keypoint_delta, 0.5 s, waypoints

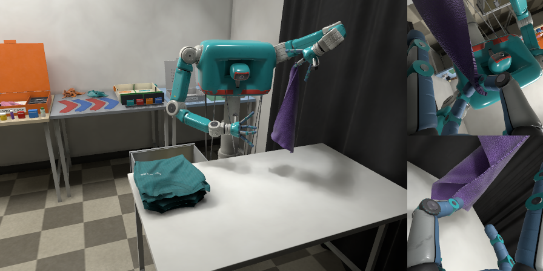R 287 581 1482, 98 -7 -19, -19 0 -98, 46, tips 0 -30 123, 95 0 110, 0 29 123, -93 0 111. L 457 237 1473, -47 65 59, -68 16 -72, 0, tips 0 7 120, 83 0 119, 0 -6 121, -85 0 117. Base. Camera 1615, 1 39 92, 100 -3 0

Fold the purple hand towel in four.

R531515533500488480485489474t500499500i502500498m500502500r498500498 L500500500t500483488i502500498m500526478r499500500 B500500500
